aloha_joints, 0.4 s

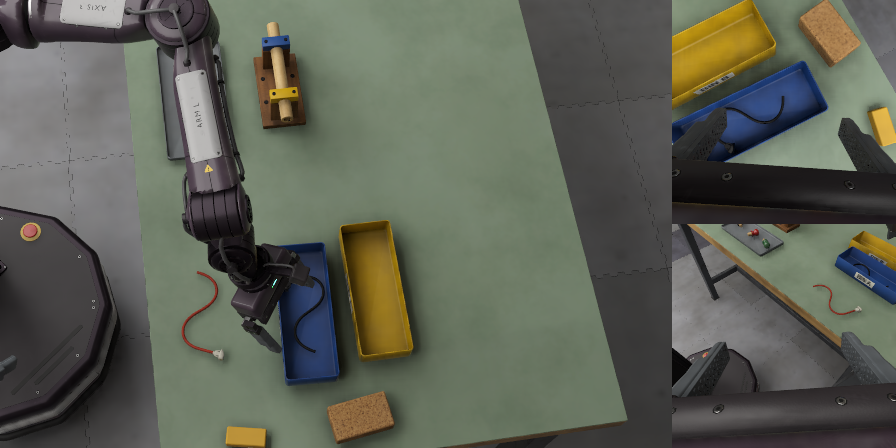R joints 38 71 -28 127 -65 30 -133, 380 -113 248, -3 81 -59, 98 12 13, 110. L joints 101 37 -109 80 -65 -14 -32, 664 248 147, 45 13 -88, 28 -96 0, 110. Torso joints 774. Camera 998 -175 1764, -22 33 -92, 76 65 6
[1.755, 0.653, -1.898, 1.402, -1.129, -0.239, -0.557, 1.00, 0.669, 1.242, -0.497, 2.215, -1.138, 0.527, -2.314, 1.00, 0.774]

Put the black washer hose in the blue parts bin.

done
